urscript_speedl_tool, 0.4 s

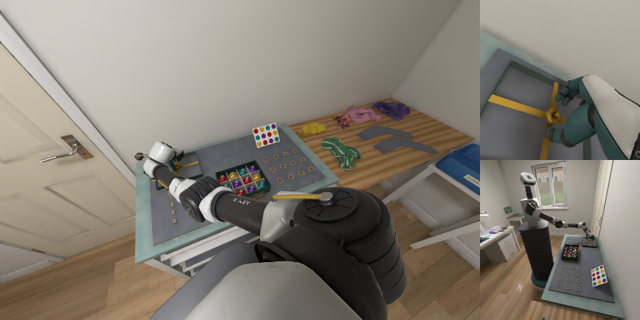R -332 652 539, 0 100 0, -16 0 99, 48, tips 15 15 124, 24 78 125, 6 78 125, -10 40 66, -22 39 60. Base. Head -42 49. Camera 717, 0 75 66, 100 0 0

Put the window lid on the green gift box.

speedl(in_tool([0.002, -0.004, 0.029, 0.00, 0.00, -0.02]), a=5)
rq_move(146)
set_thumb([0.000, 0.014, -0.001])
set_index([0.000, -0.008, 0.000])
set_middle([0.000, -0.008, 0.000])
set_ring([0.000, 0.000, 0.000])
set_little([0.000, 0.000, 0.000])
set_base([0.000, 0.000, 0.000])
set_head([0.00, 0.00])
